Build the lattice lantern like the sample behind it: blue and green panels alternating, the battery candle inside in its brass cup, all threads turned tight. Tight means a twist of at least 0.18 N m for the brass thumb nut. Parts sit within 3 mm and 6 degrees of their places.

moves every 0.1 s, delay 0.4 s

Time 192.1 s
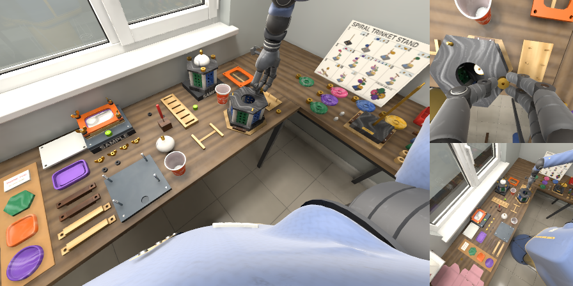C557 R555622403499600499579501561015t500482677i515519679m485519679e634490343

R499498499500547500500
R499498499500548500500e505511502
R499498499500548500500
R499499499500547499500e503511503
R499498498500547499500
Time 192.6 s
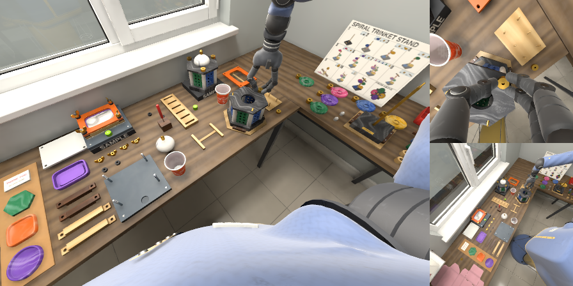C557 R554623404499600499599501487013t500482676i515518678m485517678e636495344

R499498498500547500500e504509501
R499499498500548500500
R500499498500548500500
R499499498500547500500e502509502
R499499498499548500500
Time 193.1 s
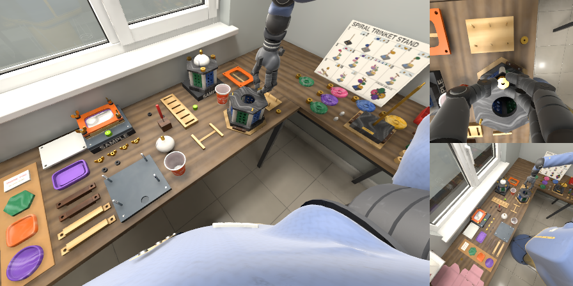C557 R555623404499600500551500414012t500482676i515517678m485517678e638500345

R499498498499547500500
R499499497500547500500m500494498e503509501
R499499497500547499500
R498498497500548500500
R498499497500548500500e503509501
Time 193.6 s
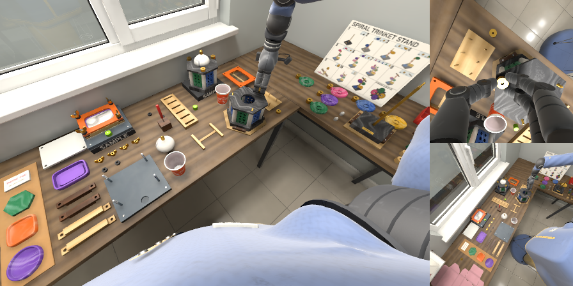C557 R555623404499600500465500406013t500481677i515517678m485516678e641505345

R498499497499547500500
R498499497499547500500e501508502
R498499497500547500500
R497499497500547500500e502507501
R497499497500547500500
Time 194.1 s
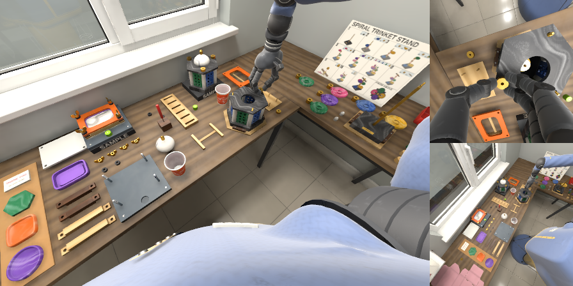C557 R556623404499600500405499470013t500481677i515516678m485516678e643509345

R497499497500547499500
R497499497500548500500e500508502
R496499498500547500500
R497499498500547500500e502507501
R497499498500546500500
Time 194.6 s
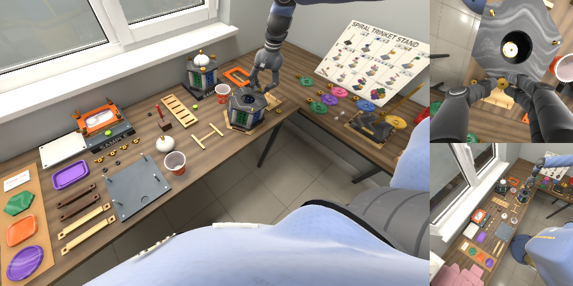C557 R556623403499600499417499556012t500481677i515516678m485516678e643512345

R497499498500532500500
hold
hold
hold
R499498499500500500500
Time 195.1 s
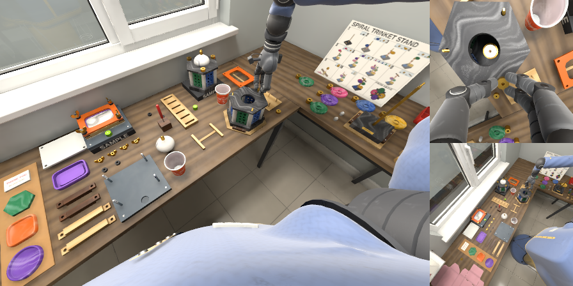C557 R555623403499600500500500600012t500482676i515517678m485517678e644515346

hold
hold
hold
R499498499500500500500
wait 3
R498499499500497500500t500508497i500495499e499498500
R497499499500492500500t500503499i500498499m500498499e498491499
R497498499500479501500t500499500i500501500m500501500e496488499
R498498499500467501500t500498500i500502500m500502500
R498499499500460501500t500497500i500503500m500503500e498494499
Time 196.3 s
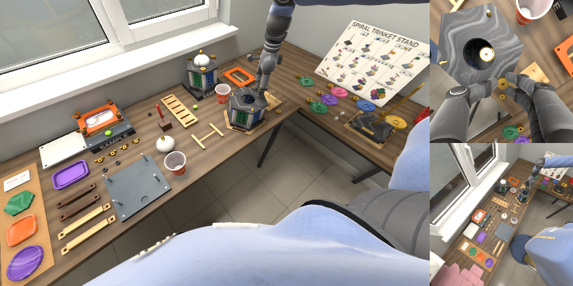C557 R555623403499600499512501599012t500482676i515517678m485517678e644516346

R499499499500456500500t500496500i500505500m500504500
R499498499501453500500t500495500i500505500m500505500
R500498500500453500500t500495500m500505500e499494499
R501498500500453500500t500498500m500502500
R500498500500452501500e499495499
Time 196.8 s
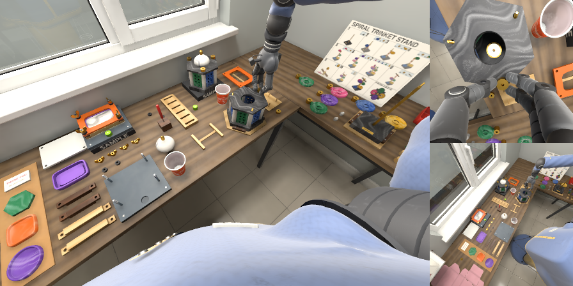C557 R555623403499600499467500594017t500479677i515519678m485520678e643510346

R500499499500452501500
R499498500501452500500e497494500
R499498499501454500500
R499498499500455500500
R499499499500455500500
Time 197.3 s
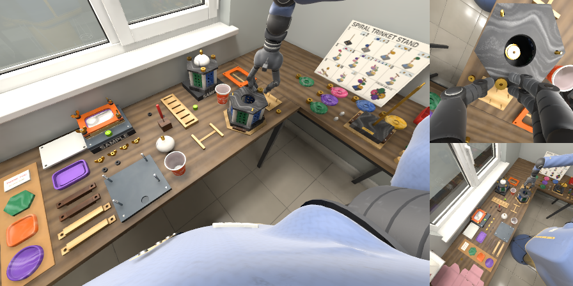C557 R555623403499600499406499534027t500474677i515524678m485525678e642507345

R499499500500454500500
R499499500500453500500
R498498500501452501500
R498498499501453501500e497494499
R499498499500452500500
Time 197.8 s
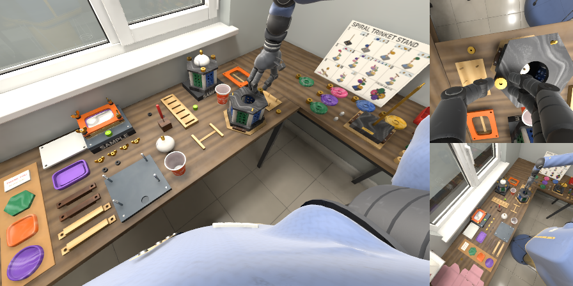C557 R555623404499600499410499457027t500474677i515524678m485525678e640504345

R498498499500452500500
R498498499500452500500e498493499
R499498498501453500500
R499498498501453501500e497492498
R499499498500453501500
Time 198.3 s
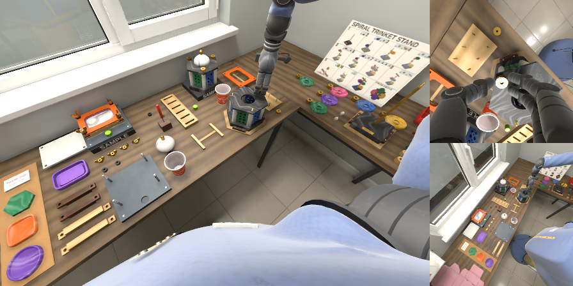C557 R555623404499600499486499401027t500474677i515524678m485525678e639500345

R499498498500453500500
R499498499501452500500e495492500
R499498499501452500500
R499498498500453500500
R500499498500453500500e495493499
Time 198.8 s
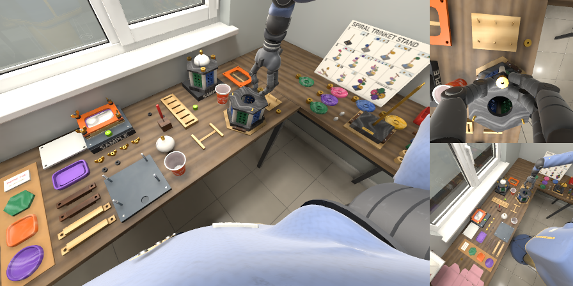C557 R555623404499600499570500428027t500474677i515524678m485525678e637496344

R500498498500452501500
R499498497500452501500e495491498
R500498498500453500500
R500498499501457500500
R500499499500474500500
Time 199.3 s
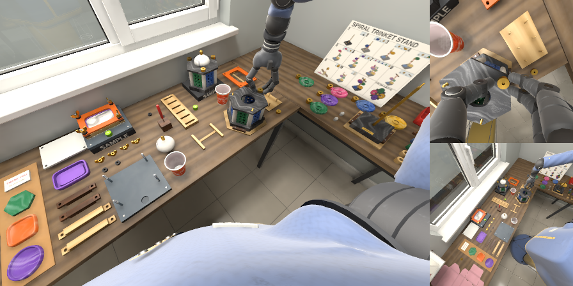C557 R554623404499600499600501510027t500474677i515524678m485525678e634491343

R499498499500492500500
R499498499
hold
Rt500505500i500495500m500494500
hold
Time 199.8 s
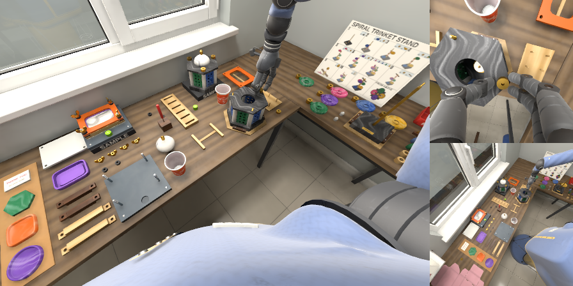C557 R555623403499600499565501576027t500474677i515524678m485525678e631486342

R499498499500501500500t500505500m500494500e505510502
R499498498500502500500t500505500i500495500m500494500e508514503
R499499498500503500500t500505500i500495500m500499499e508514503
R499499499500504500500t500501499i500499500m500498499e507514503
R499499499500510500500t500504498i500498499m500494498e508518504
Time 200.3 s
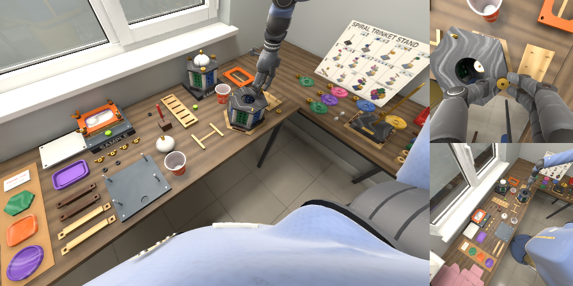C557 R555623403499600499564501576019t500478677i515520678m485520678e631486342

R498499499500524500500t500508496i500496497m500491497e509521504
R498499499500537500500t500510496i500494497m500490497
R499499499500544499500
R499498499500547499500i500494498e502510504
R498498499500547500500
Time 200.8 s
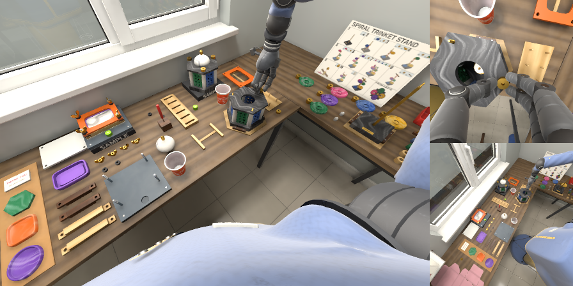C557 R555623403499600499574501567015t500481676i515518678m485519679e636493343

R499498499500547500500
R499498499500548500500e503509502
R499498499500548500500
R499498499499547500500
R499499499499546499500e501509503
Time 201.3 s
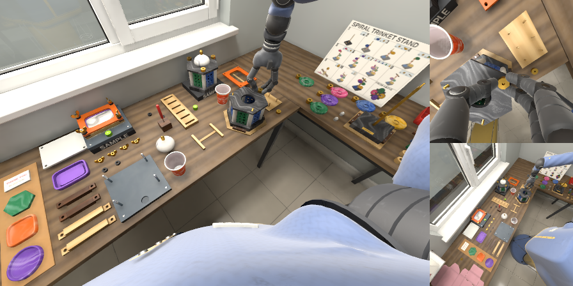C557 R554623404499600500600501498013t500482676i515518677m485519678e638499344

R499499498500545499500e500505502
R499498498500545499500e500501500
R499498498500545500500
R499498498500546500500e503505500
R499498498500547500500
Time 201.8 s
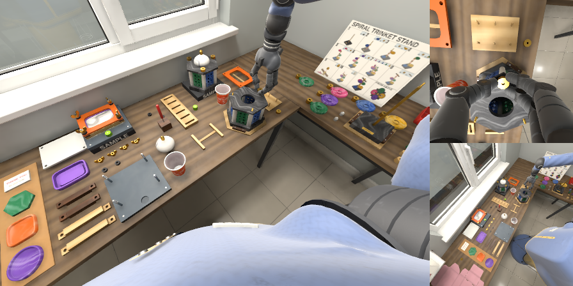C557 R555623404499600499554500416013t500482676i515518677m485518678e640504345

R498498498500547500500
R498498498499547500500e503508501
R498498498499548500500
R498498497500548499500
R498498497500547499500e503509501
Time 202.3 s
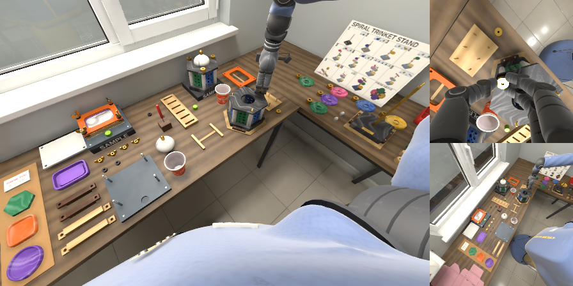C557 R555623404499600500470499405013t500481676i515517677m485517678e641505345

R498498498500547500500
R498498498500547500500e502507501
R498498498500547500500
R497498498500547500500e502507501
R497498498500548500500
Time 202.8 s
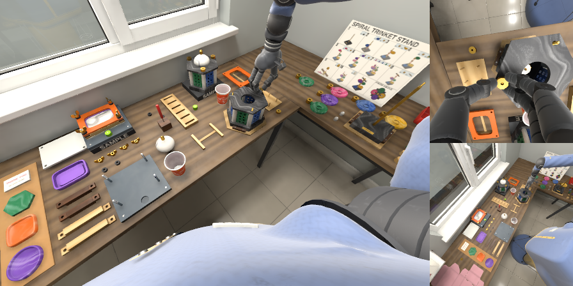C557 R556623404499600500407499464013t500480676i515516677m485516678e642509345

R497498498500547500500e502507501
R497498498500547500500
R497498498500547500500e502507501
R497498498500548500500
R497498498500547500500e503507500
